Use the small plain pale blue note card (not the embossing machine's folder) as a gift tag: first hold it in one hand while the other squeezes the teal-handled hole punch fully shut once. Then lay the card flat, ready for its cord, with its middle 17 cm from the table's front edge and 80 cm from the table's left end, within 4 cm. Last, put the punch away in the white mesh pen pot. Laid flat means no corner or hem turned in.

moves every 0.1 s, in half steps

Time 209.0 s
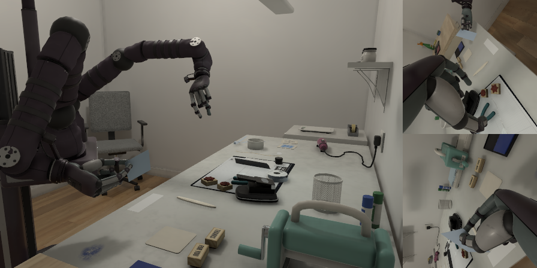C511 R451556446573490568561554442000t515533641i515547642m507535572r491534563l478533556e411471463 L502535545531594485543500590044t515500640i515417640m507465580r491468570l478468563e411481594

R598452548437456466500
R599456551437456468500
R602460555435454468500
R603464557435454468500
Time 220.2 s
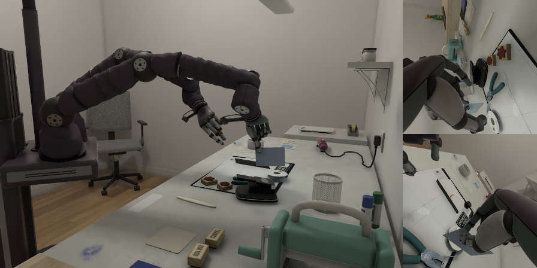C511 R551564523532594515521477595000t515533641i515547642m506535572r491534563l478533556e451491510 L518558541570570488518500598041t515498639i515419641m507465579r491468570l478468562e411480600

R413506568531512498500 L424426587
R409506571532512497500 L409432591
R410506572532512497500 L399436594e412422572
R410508572532512495500 L397438593e404428566
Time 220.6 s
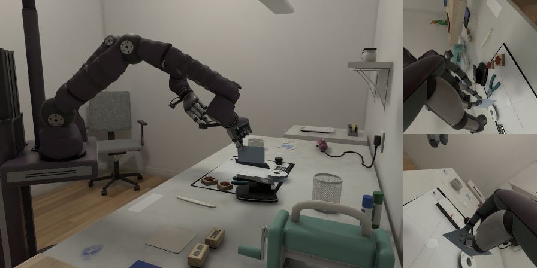C511 R536565536536588531527458587000t515533641i515547642m506535572r491534563l478533556e441476508 L502546558570570488517500598041t515498639i515419641m507465579r491468570l478468562e397464614

R413514570530510496500 L397440595e399436561
R422524563526510497500 L399442592
R429534557522508498500 L405448586
R438542552518506499500 L427458566
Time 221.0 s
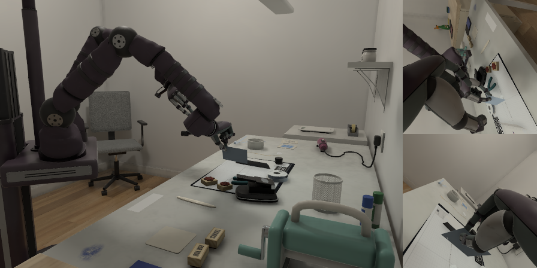C511 R522570548540581542532445577000t515533641i515547642m506535572r491534563l478533556e436472504 L484536574570570488517500598041t515498639i515419641m507465579r491468570l478468562e377454625

R444544546516504500500 L450472545
R458536536512504499500 L473486524
R471524523508504500500
R483510513506500498500 L497496503
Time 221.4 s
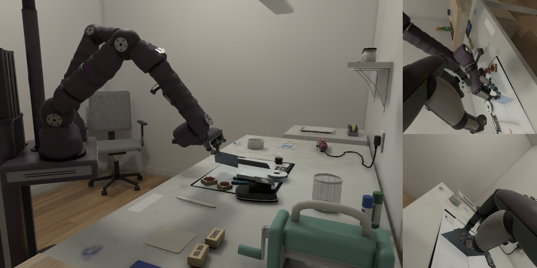C511 R515576555542578547533439572000t515533641i515547642m506535572r491534563l478533556e438474503 L480534578570571488517500598041t515498639i515419641m507465579r491468570l478468562e370451628

hold
hold
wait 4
R500500500
hold
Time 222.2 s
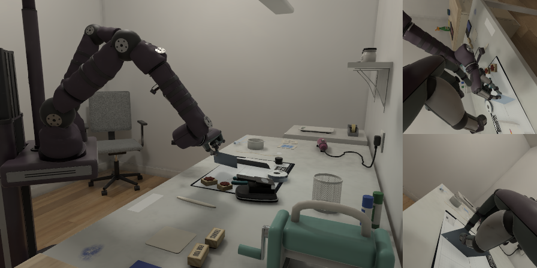C511 R515576555542577548533438572000t515533641i515547642m506535572r491534563l478533556e438474503 L480534578570571488517500598041t515498639i515419641m507465579r491468570l478468562e370451628

hold
hold
hold
R497502503496502495500
R497510503493504489500
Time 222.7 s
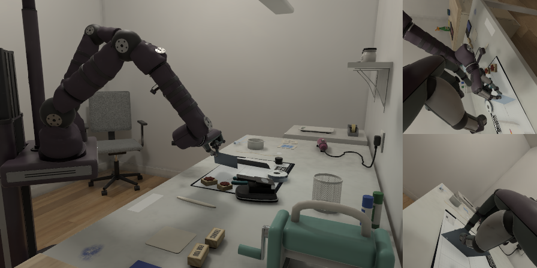C511 R515577555543577547532439572000t515533641i515547642m506535572r491534563l478533556e438475503 L480534578570571488517500598041t515498639i515419641m507465579r491468570l478468562e370451628

R495518504490504486500
R494524502490504486500
R495522495493502489500
R493518489
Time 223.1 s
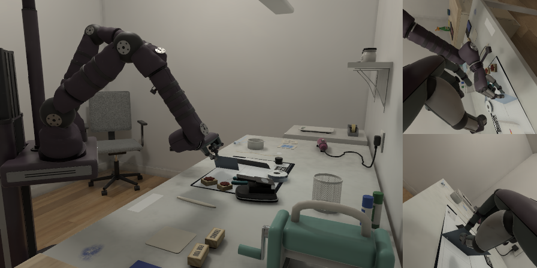C511 R515581554550576542529440575000t515533641i515547642m506535572r491534563l478533556e440476503 L480534578570571488517500598041t515498639i515419641m507465579r491468570l478468562e370451628

R492512488
R492508492
R495504495
hold
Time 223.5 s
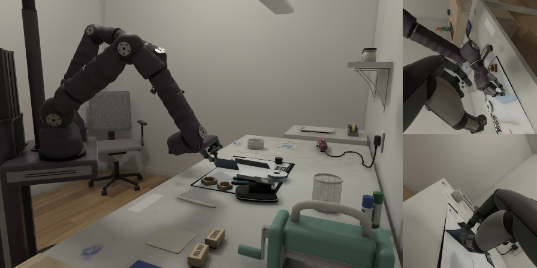C511 R514583553550576542529440575000t515533641i515547642m506535572r491534563l478533556e440477502 L480534578570571488517500598041t515498639i515419641m507465579r491468570l478468562e370451628

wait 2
Ri501492497r500500501l500500501
Rt500502499i501498498m500500502r500499502l500499502
Rt500492499i500510498m500499504r500498505l500499504
Rt500485499i500519498m500500506r500498506l500498505
Rt500484499i500519499m500499504r500499505l500499504
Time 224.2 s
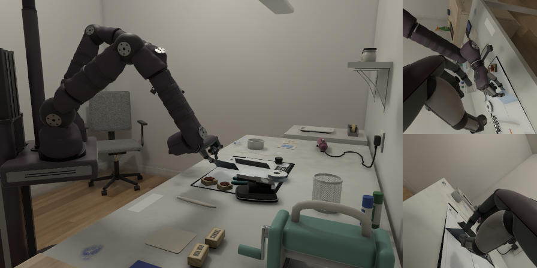C511 R514583553550576542529440575003t515527640i515555640m507535576r491532567l478532560e440477502 L480534578570571488517500598041t515498639i515419641m507465579r491468570l478468562e370451628

Rt500490500m500500503r500500503
Ri500503500m500500502l500500501
hold
hold
R498500499
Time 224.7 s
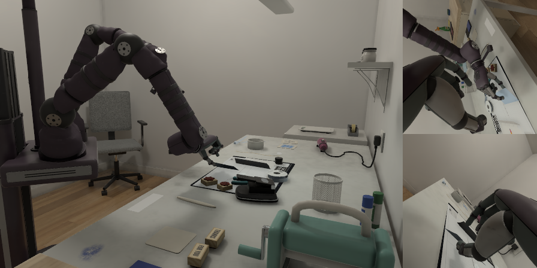C511 R514583553550576542529440575019t515517640i515566640m507535580r491532570l478531562e440477502 L480534578570571488517500598041t515498639i515419641m507465579r491468570l478468562e370451628

R498504499t500501500
R498508499
R498510499
R497510497
